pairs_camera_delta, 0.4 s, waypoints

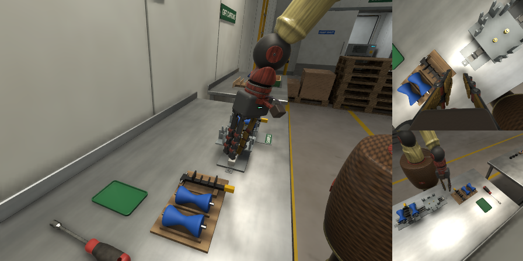R 120 56 575, -20 86 48, 85 -9 52, 30. Base. Camera 411, 3 -90 -44

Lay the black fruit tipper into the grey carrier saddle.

position x=-18 y=+43 z=-45 rotation rx=+4.5 ry=-26.4 rz=-17.1 | base forward=+0 left=+0 turn_left=+0.0
